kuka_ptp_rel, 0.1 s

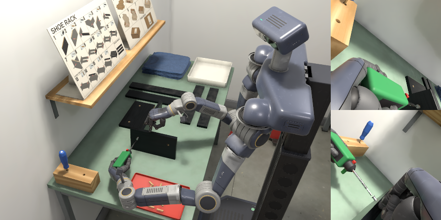R joints -24 16 -4 101 -2 -58 4, 524 28 144, 35 17 -92, 84 38 38, 0, tips 21 44 80, 17 48 125, 6 44 75, -10 40 66, -22 39 60. L joints 47 36 -42 49 104 -67 2, 585 212 102, 1 -99 -10, -97 -4 26, 35, tips 15 -23 124, 20 -73 125, 4 -74 125, -13 -67 122, -28 -69 109. Torso joints 608. Base. Camera 130 1002 1093, 24 -75 -62, -95 -31 0

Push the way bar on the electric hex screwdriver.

L: PTP_REL {A1 -0.06, A2 -0.07, A3 0.00, A4 0.07, A5 -0.03, A6 0.10, A7 0.02}
L: GRIP(20.2)
